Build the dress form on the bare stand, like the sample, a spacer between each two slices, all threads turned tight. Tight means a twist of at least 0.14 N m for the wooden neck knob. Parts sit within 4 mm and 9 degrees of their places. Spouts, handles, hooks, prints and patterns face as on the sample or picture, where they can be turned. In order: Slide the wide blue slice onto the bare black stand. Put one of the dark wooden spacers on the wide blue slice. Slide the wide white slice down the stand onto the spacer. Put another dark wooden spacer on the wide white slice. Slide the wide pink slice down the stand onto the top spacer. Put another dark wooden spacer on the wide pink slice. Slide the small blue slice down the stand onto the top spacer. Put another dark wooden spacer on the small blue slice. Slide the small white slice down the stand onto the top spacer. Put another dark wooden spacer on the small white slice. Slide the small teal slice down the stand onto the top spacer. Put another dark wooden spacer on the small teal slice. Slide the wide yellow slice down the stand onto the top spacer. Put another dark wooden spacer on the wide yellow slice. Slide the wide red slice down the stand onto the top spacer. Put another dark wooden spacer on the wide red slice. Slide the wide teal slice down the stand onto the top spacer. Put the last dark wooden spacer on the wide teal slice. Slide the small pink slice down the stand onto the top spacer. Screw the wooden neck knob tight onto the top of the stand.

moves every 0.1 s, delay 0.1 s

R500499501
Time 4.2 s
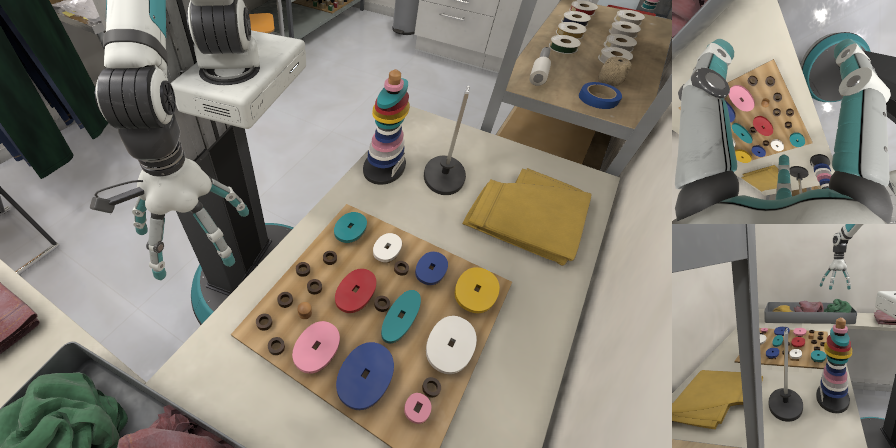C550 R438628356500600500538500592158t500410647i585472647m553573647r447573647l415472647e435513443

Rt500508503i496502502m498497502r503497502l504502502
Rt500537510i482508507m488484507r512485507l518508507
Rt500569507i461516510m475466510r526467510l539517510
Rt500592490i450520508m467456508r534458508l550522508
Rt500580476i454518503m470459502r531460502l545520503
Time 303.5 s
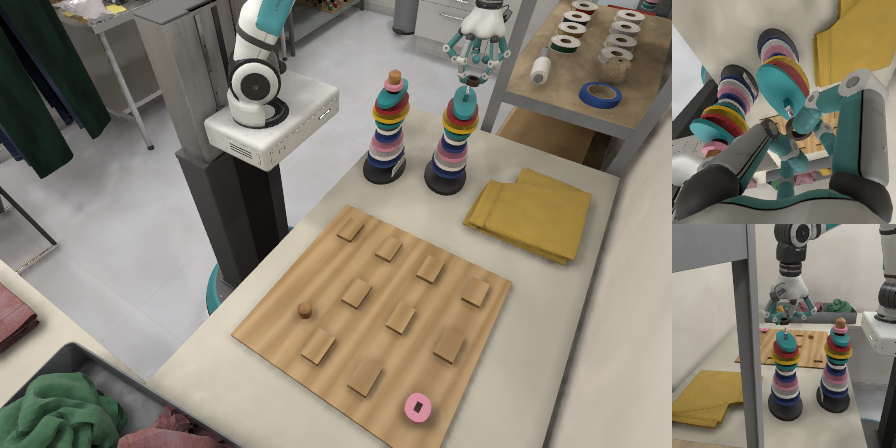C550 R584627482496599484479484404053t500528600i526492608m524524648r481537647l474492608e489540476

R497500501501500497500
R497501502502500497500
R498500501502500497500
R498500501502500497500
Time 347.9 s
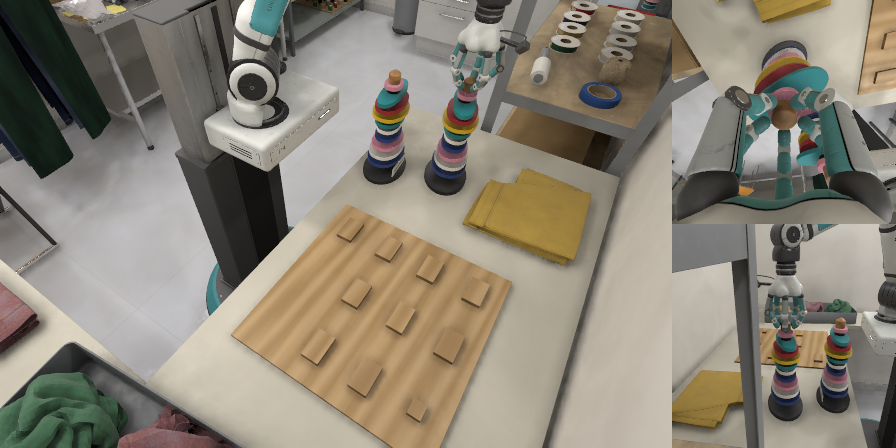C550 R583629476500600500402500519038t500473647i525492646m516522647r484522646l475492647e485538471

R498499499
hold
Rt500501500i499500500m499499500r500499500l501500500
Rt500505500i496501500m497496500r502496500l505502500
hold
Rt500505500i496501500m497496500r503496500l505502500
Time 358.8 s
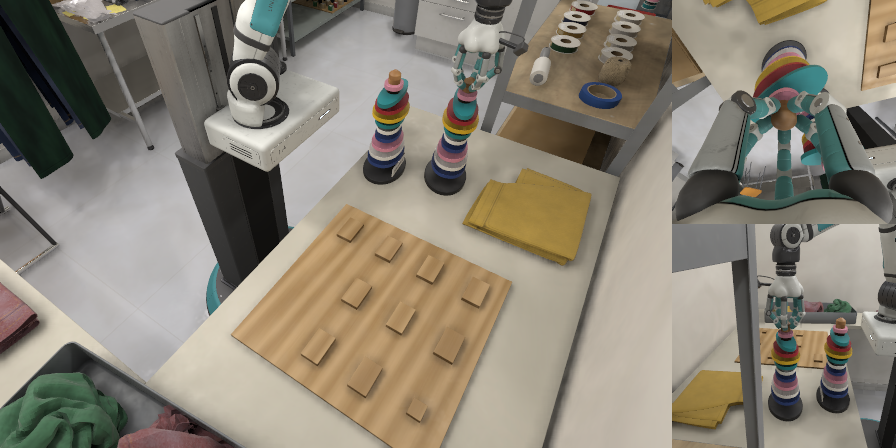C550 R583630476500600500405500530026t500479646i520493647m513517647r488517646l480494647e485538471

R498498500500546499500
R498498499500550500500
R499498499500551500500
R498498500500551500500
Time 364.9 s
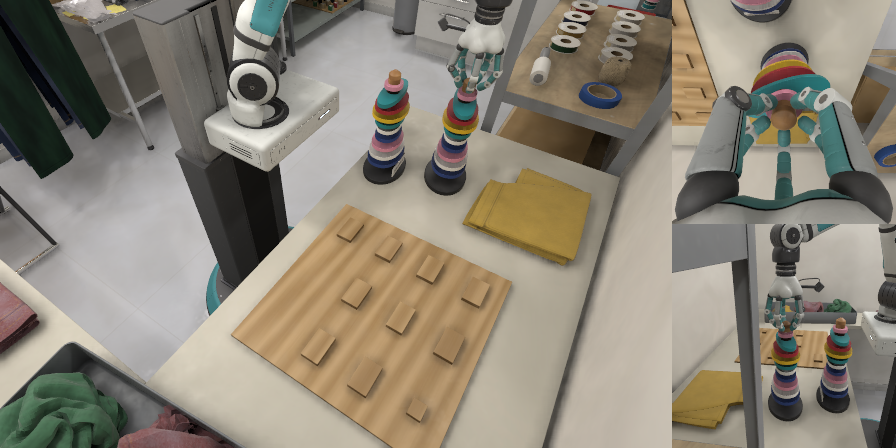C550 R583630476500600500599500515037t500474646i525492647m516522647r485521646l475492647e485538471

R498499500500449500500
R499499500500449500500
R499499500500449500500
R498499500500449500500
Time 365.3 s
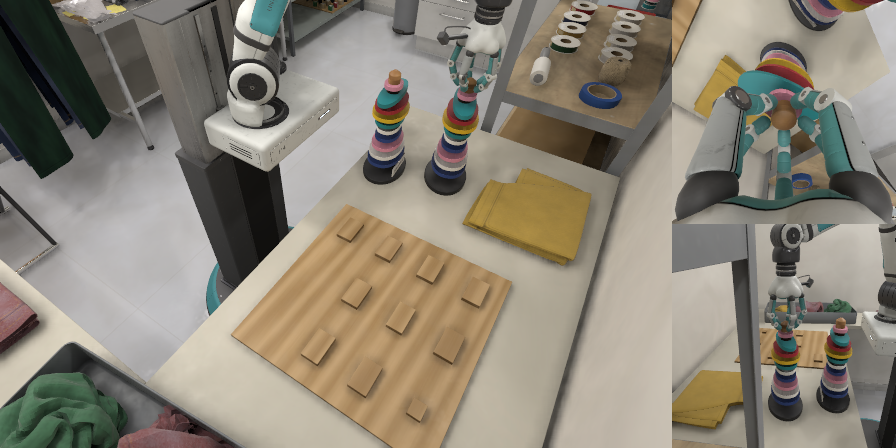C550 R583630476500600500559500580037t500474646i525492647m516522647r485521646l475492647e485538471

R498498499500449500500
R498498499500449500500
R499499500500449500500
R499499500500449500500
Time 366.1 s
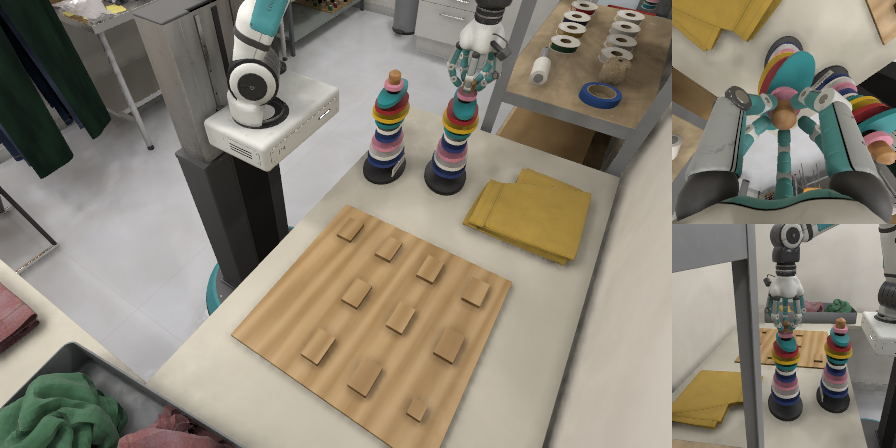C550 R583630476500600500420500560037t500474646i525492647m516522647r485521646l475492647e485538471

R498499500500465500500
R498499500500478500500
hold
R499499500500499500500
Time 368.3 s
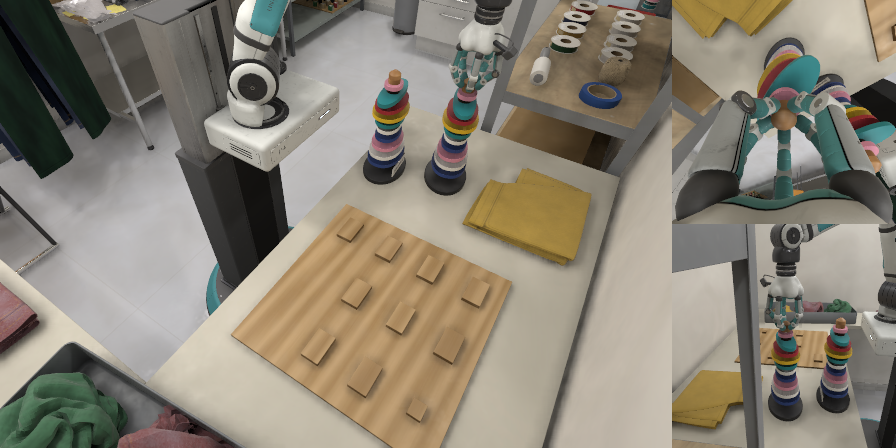C550 R583630476500600500422500563025t500479646i520493647m512517646r488517646l480494647e485538471

R498499500500551500500
R499499500500551500500
R499499500500551500500
R498499500500551500500
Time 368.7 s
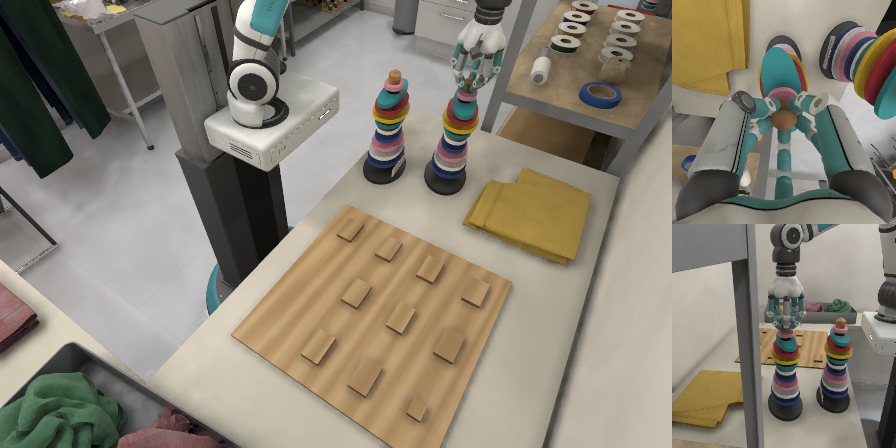C550 R583630476500600500489500599025t500479646i520493647m512517646r488517646l480494647e485538471

R498499500500551500500
R498499500500551500500
R498499500500551500500
R498499500500551500500r508487492l517504491
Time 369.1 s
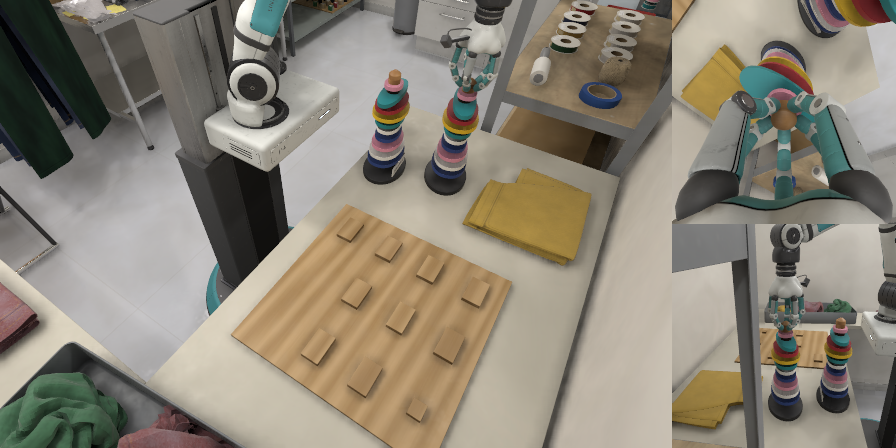C550 R583630476500600500563500578025t500479646i520493647m512517646r488517646l480494647e485538471

R499499500500551500500
R499499499500551499500
R498499499500551499500
R498499500500552500500
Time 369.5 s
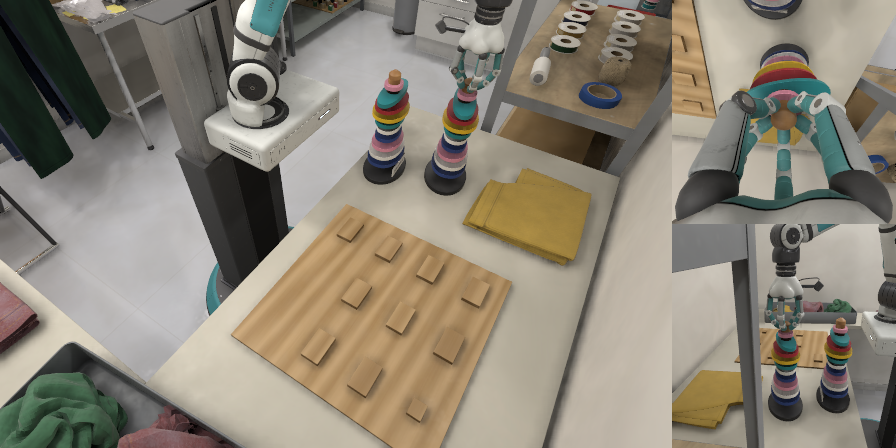C550 R583630476500600500599500511025t500479646i520494647m512517646r488517646l480493647e485538471

R498499500500552500500
R498499499500551500500
R498499499500551500500
R498499500500551500500
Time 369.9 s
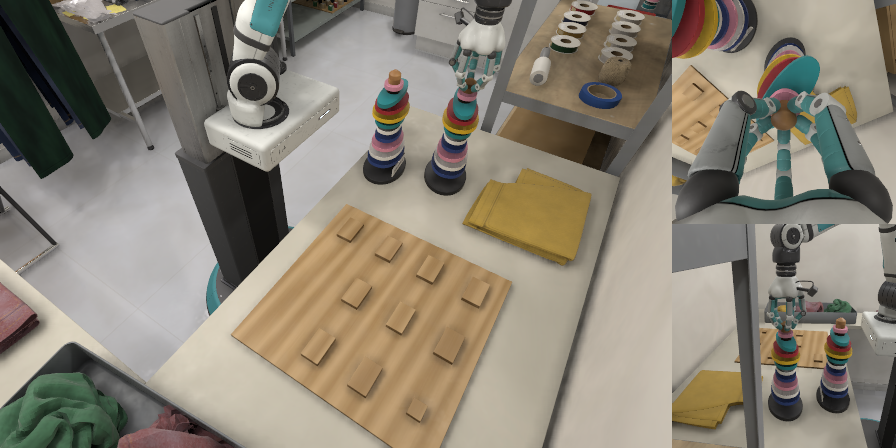C550 R583630476500600500578500438026t500479646i520494647m512517646r488517646l480493647e485538471

R498499500500551499500
R498499500500551499500
R498499500500551500500
R498499500500551500500
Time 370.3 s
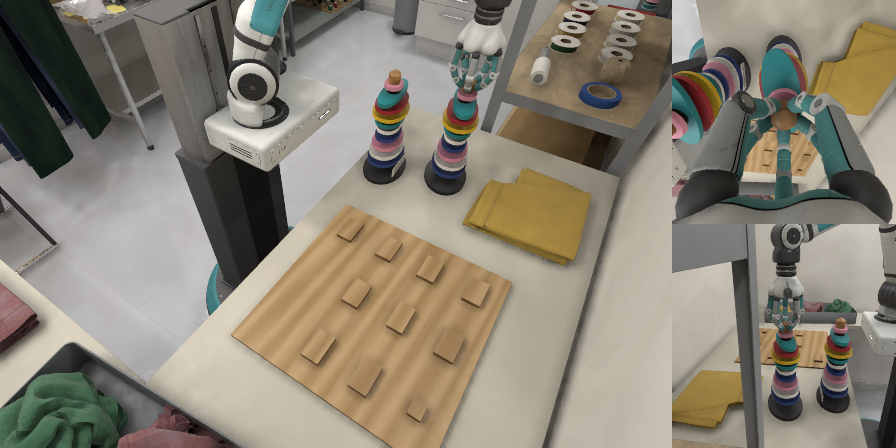C550 R583630476500600500511500401026t500479646i520494647m512517646r488517646l480493647e485538471

R498499500500551500500
R498499500500551500500
R498499500500551500500
R498499500500547500500
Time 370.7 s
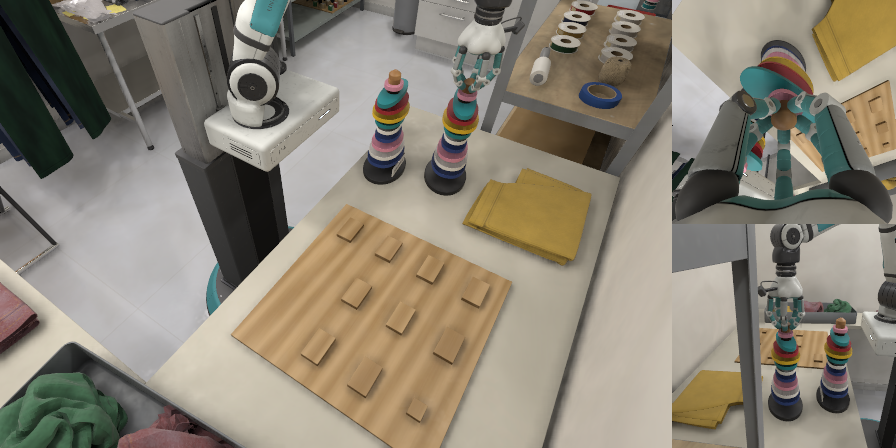C550 R583630476500600500438500422026t500479646i520494647m512517646r488517646l480493647e485538471

R498499500500539500500
R498499500500526500500
R498499500500512500500
hold
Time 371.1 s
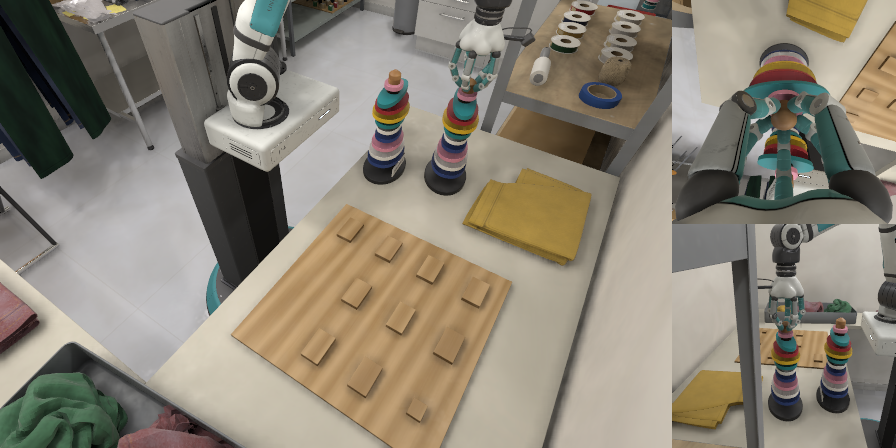C550 R583630476500600500405500468026t500479646i520494647m512517646r488517646l480493647e485538471

hold
Rt500509496i487504494m493489494r507490494l513504494
Rt500503499i495502498m497496498r503496498l505502498
Rt500499500i501500500m500501500r500501500l499500500
hold
Rm500501500r499501500
Rt500499500i500500499m500501500l499500500
Rt500497500i502499500m501502500r498502500l497499500
Rt500496499i504499499m502503499r498503499l496499499
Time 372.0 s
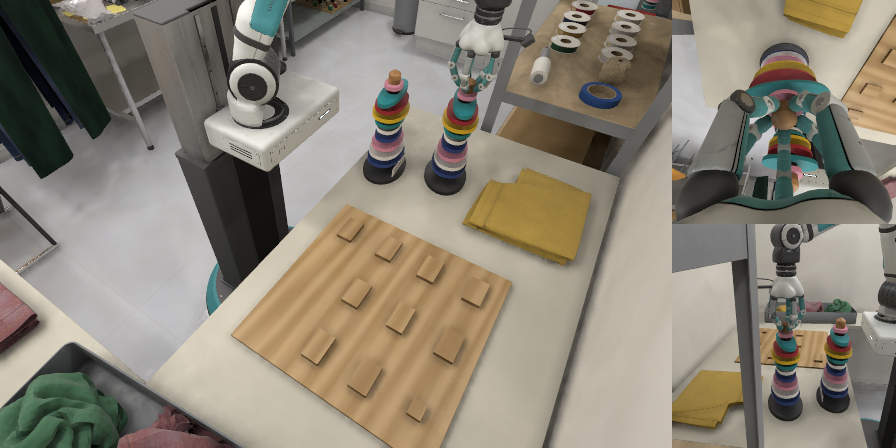C550 R583630476500600500404500471030t500477647i522493647m513519647r487519647l478493647e485538471

Rr498502500l497499500
Rt500499500i503499500l498499500
R499499499500499500500i501499500m501501500
R499499499500489500500
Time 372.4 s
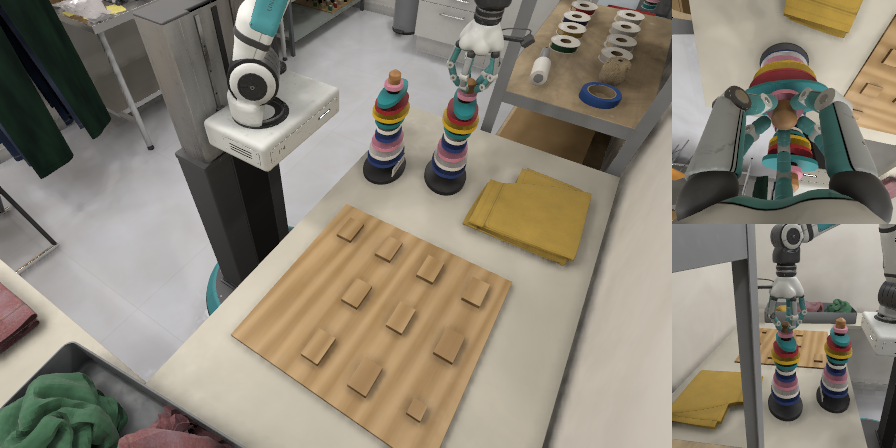C550 R582630476500600500404500471036t500473646i525492646m515521646r485521646l475492647e485538471

R499498500500476500500
R498498500500463500500r500501500
R498499500500454500500
R498499499500450499500
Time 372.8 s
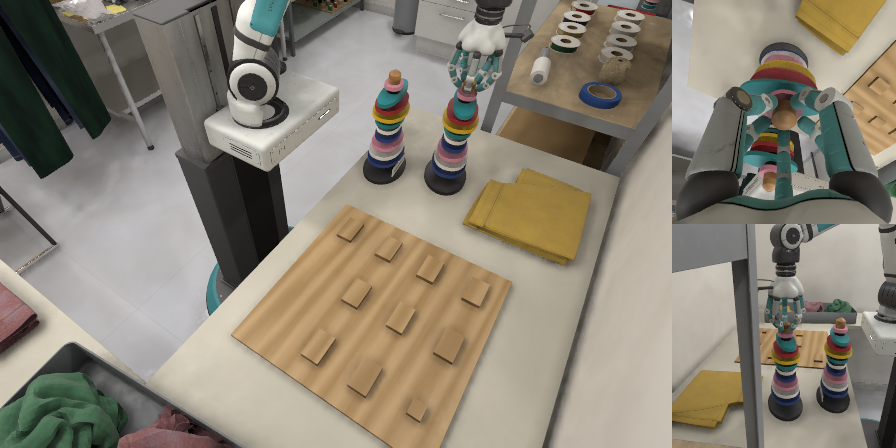C550 R583630476499600500420500440036t500474647i525491646m515521646r484521647l475492647e485538471

R499499499500449499500
R499499500500449500500
R499499500500449500500
R498499500500449500500
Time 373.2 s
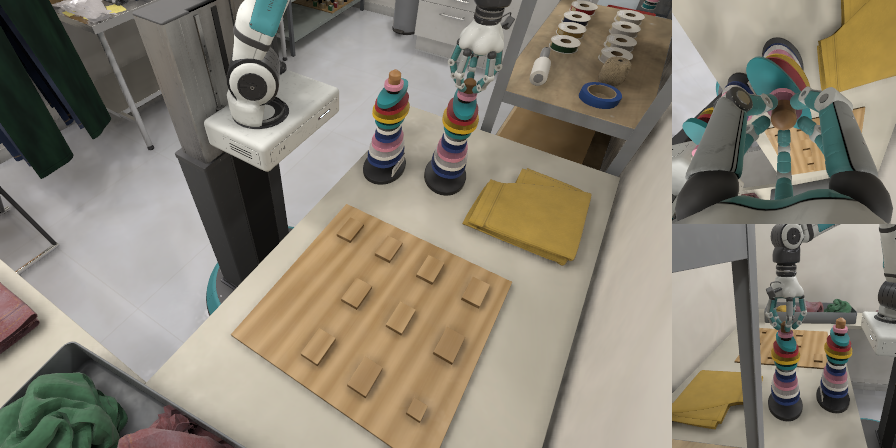C550 R583630476500600500484500401037t500474647i525491646m515521646r484522647l475492647e485538471

R498499500500449500500
R498499500500449500500
R499499499500449500500
R499499499500449500500
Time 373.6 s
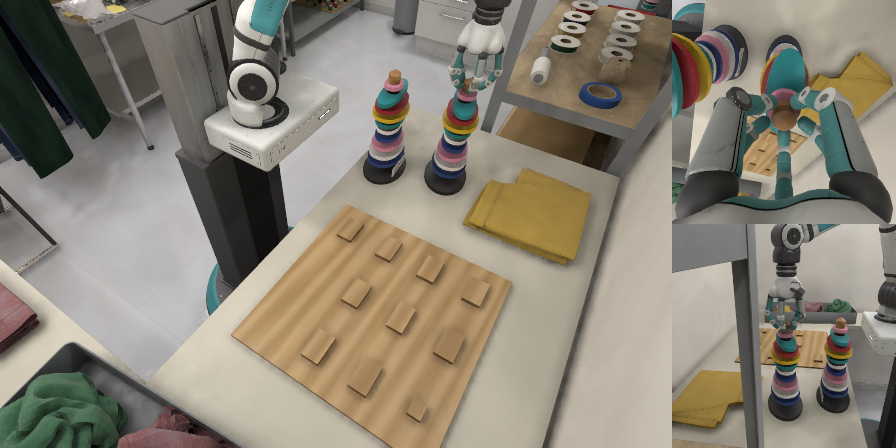C550 R583630476500600500559500419037t500474647i525491646m515521646r484522647l475492647e485538471

R498499500500449500500
R498499500500450500500
R498498500500450500500
R499499499500452500500
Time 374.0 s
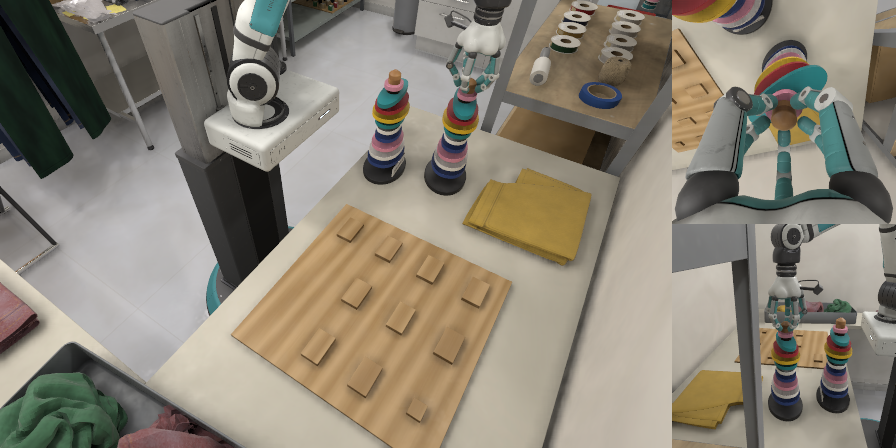C550 R583630476500600500599500483037t500474647i525491646m515521646r484522647l475492647e485538471

R499499499500460500500
R498499500500471500500
R498499500500485500500
hold
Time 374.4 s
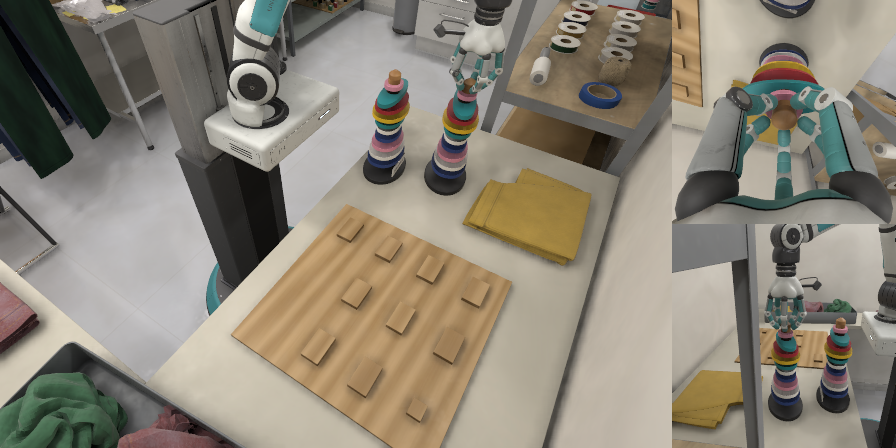C550 R583630476500600500590500543037t500474647i525491646m515521646r484522647l475492647e485538471

hold
R499499500500500500500t500501500r500499500l501501500
Rt500504500i497501500m498498501r502496500l505502500
Rt500505500i496502500m498497501r503496500
Rt500505500r503496500l506502499
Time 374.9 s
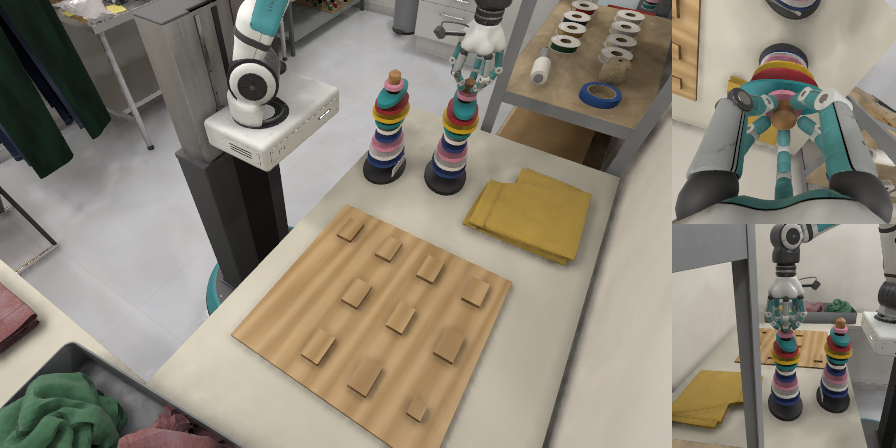C550 R583630476500600500589500546034t500476647i524492646m515521647r485520647l477492647e485538471

Rt500501500i496502500m497495500r503496500l506502499
Ri496501500m497495499r503496499l501500499
R498499500t500502499i499500500m499498499r501499499l502500499
Rt500507497i494502497m496495496r504494496l508503496
Rt500510495i490504494m493491494r507491494l513505493
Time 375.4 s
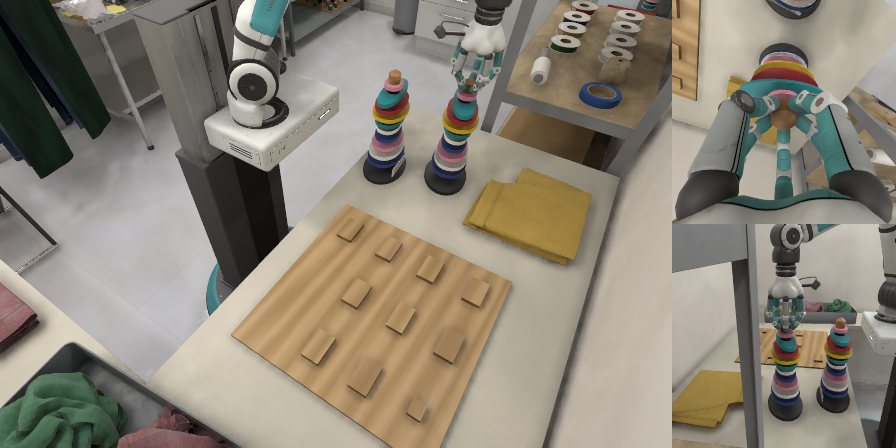C550 R583630476500600500589500546028t500477647i521493647m513518647r487518647l478493647e485538471

hold
Ri491503495r507490495l512503494
R499498500500509500500t500508497i491502496
R499498500500521500500
R498498500500534500500
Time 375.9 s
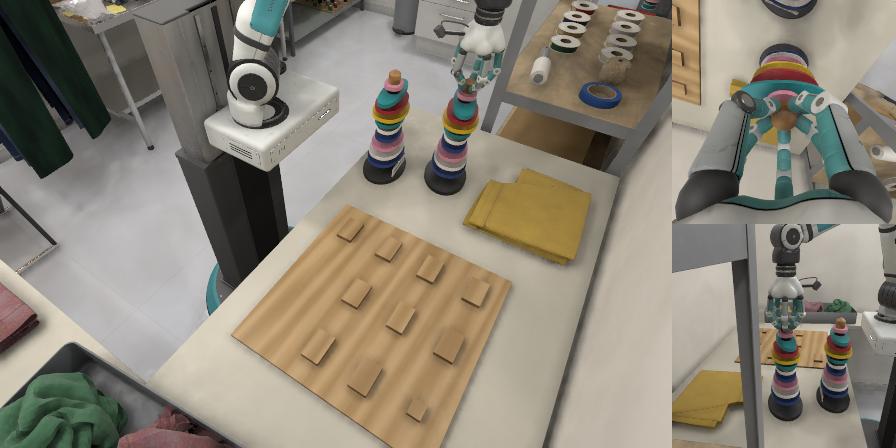C550 R583630476500600500593500537026t500479647i520493646m513517646r488517647l480494647e485538471

R498498500500546500500
R498498500500551500500t500509496i489504495r507489494l513503494
R498498500500552500500t500510495i488504494m491490494r507488493l514504493
R498498500500553500500t500511495i486505493m490488493r508487492l516504492
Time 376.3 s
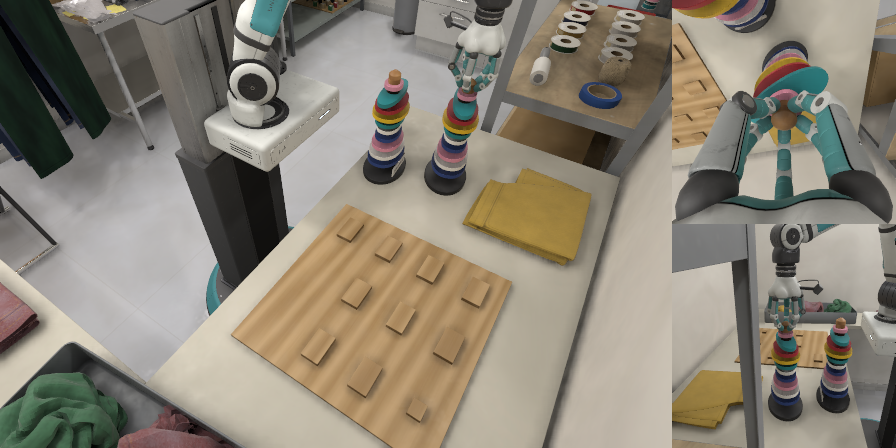C550 R583630476500600500595500469026t500479647i520493646m513517646r488517647l480494647e485538471

R499499500500553499500t500511494i486505492m490488492r508486491
R499499500500552499500
R498498500500552500500
R499498500500553500500
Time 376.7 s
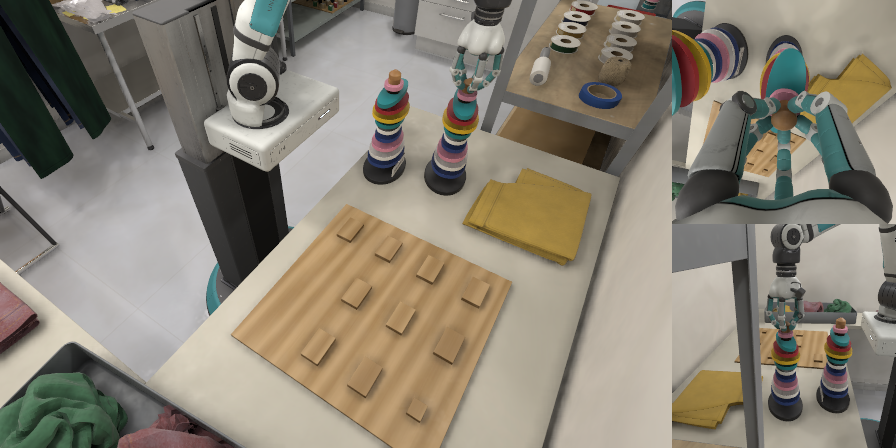C550 R583630476500600500544500410026t500479646i520493646m512517646r488517646l480494647e485538471

R499498500500553500500
R498498500500545500500t500510495i489505494m491490493r507488493l514503493
R498498499500535500500t500511495i488507493m489490492r506485492l516501492
R499498499500522499500i488509493m487491492r504484492l517499492
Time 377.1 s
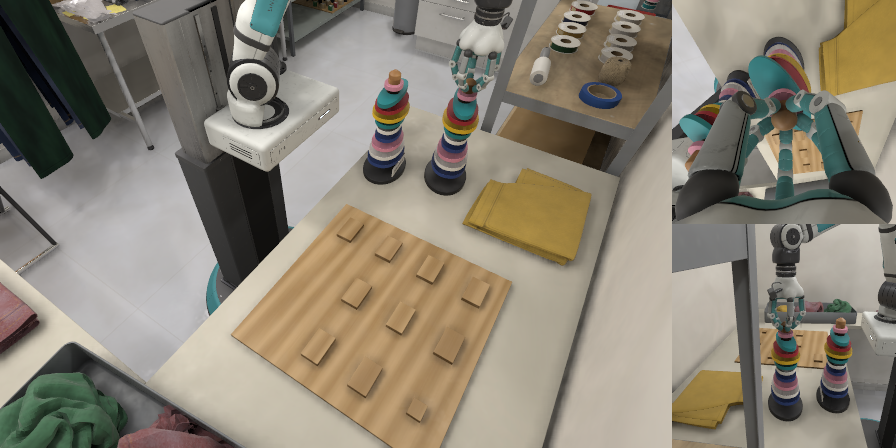C550 R583630476500600500474500404026t500479646i519491646m515515646r491519646l480497646e485538471

R499498499500509499500m486492492r503483492l517497492
Ri489510493m485493493
Ri489511493r502482492l518496492
Rt500510495i489507494m490491494r505486493l516500493
Rt500505498i496505497m494497497r501493497l508499497
R498499500t500500499i500499500m501500500r501500500l500500499
Rt500499500i501500500r500501500l499500500
Ri501500500m501501500
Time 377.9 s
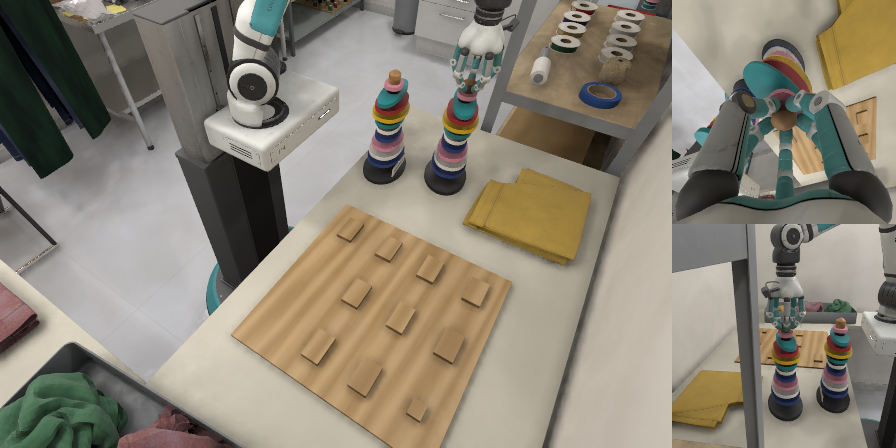C550 R583630476500600500461500408028t500478647i520490646m515516646r490519647l478497647e485538471

Rt500499500i501500500r499501500l500499500
Rt500498500i502500500m501502500r498501500l499499500
Rt500494500i506499500m502505500r495504500l494497500
Rt500492500i509499500m503508500r493505500l492495500
Ri507500500m502507500l494495500
Rt500497500
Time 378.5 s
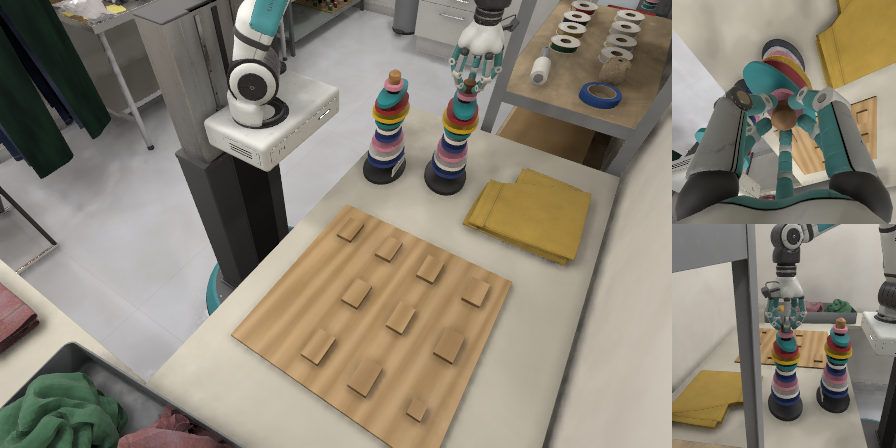C550 R583630476500600500461500408038t500472647i525489646m518520646r486523647l474495647e485538471

Rm500502500r498501500
hold
R498493500l500499500
R498486500
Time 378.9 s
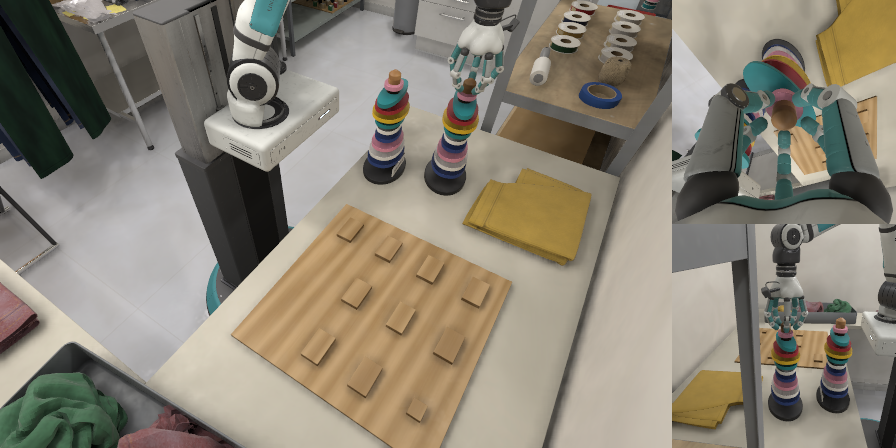C550 R583630476500600500461500408046t500469647i529490646m518524646r482525647l471491647e485538471

R497475499
R494465499
R485462499
R476462499
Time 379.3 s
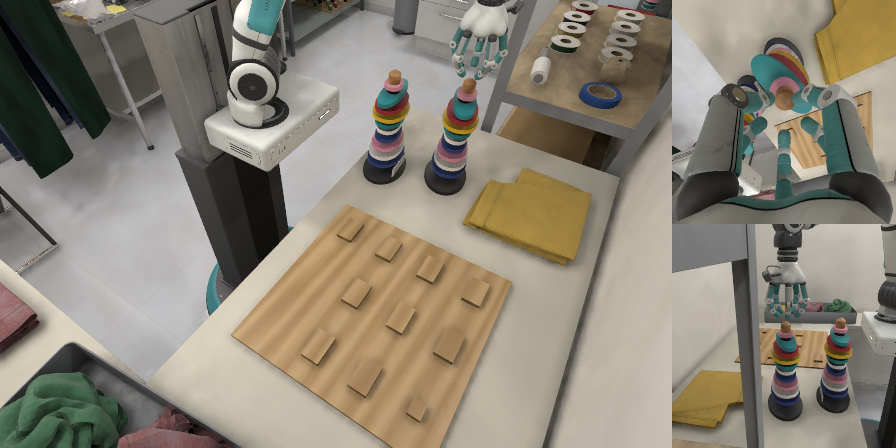C550 R581618476500600500461500408046t500469647i529490646m518524646r482525647l471490647e481537471

R470471498
R468483498
R474493498
R482497499
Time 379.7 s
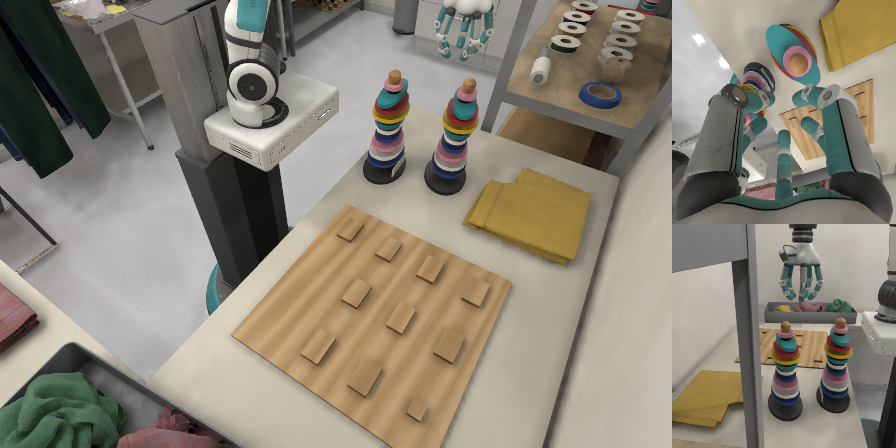C550 R568608476501600500461501408046t500469647i529490646m518524646r482525647l471490647e468533470

R490499499
R495500499
hold
R499499500
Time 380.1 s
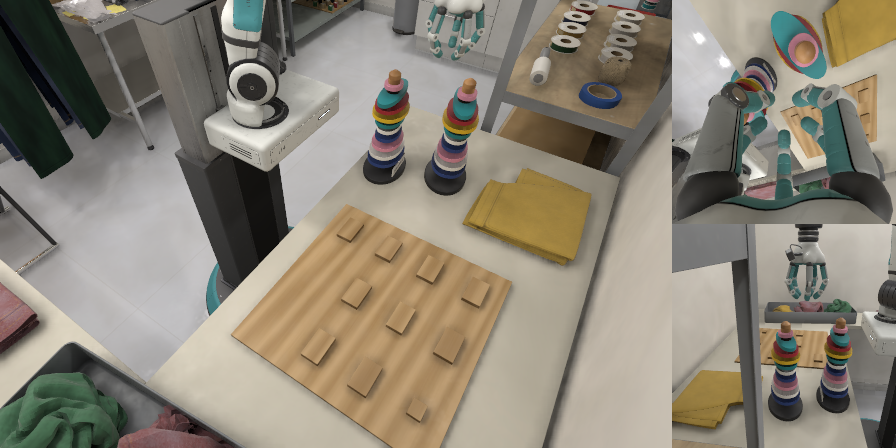C550 R565608475500600500461500408046t500469647i529490646m518524646r482525647l471490647e464532470

hold
hold
hold
hold
